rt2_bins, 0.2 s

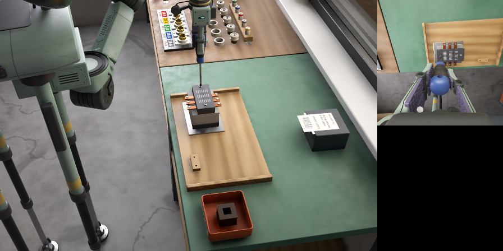R 580 -11 272, 0 0 -100, -22 -98 0, 31. Base. Camera 219 -1094 1012, 20 69 -69, 96 -30 -1

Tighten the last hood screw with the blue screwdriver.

0 127 128 130 128 128 128 209 128 128 128
